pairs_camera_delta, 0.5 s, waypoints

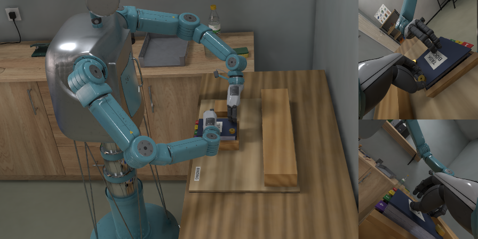R 126 14 2025, 15 15 98, 0 -99 15, 20, tips 15 30 124, 24 64 126, 6 65 125. L 220 -8 2053, 10 81 58, 13 -59 80, 13, tips 16 -32 124, 24 -61 125, 6 -58 125. Base. Camera 2138, -10 -81 -58

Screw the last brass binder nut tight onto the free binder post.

R: position x=+1 y=+8 z=+3 rotation rx=-0.5 ry=+0.1 rz=+0.2 grip=+22 thumb thumb_x=-2 thumb_y=-22 thumb_z=+1 index index_x=+0 index_y=+0 index_z=+0 middle middle_x=+0 middle_y=+0 middle_z=+0 | L: position x=+0 y=+1 z=-1 rotation rx=+1.3 ry=+10.1 rz=+7.2 grip=-13 thumb thumb_x=+0 thumb_y=-18 thumb_z=-6 index index_x=-1 index_y=+10 index_z=-3 middle middle_x=+0 middle_y=+6 middle_z=-3 | base forward=+0 left=+0 turn_left=+0.0
